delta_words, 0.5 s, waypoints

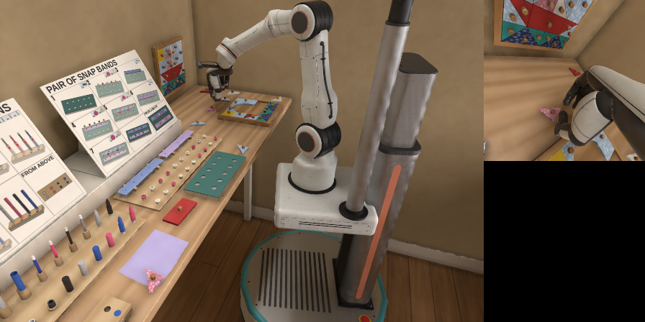R -128 587 1441, -6 100 3, -32 -5 95, 4, tips 24 48 155, 25 86 157, 9 62 105, -14 57 94, -30 56 84. Base. Camera 640, 0 54 84, 100 0 0

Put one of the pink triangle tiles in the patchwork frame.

R right 2 down 10 tipaway 1 cw 12 tipright 2 close 1t501500500i500499500m500500501r500500500l500500500 B500500500
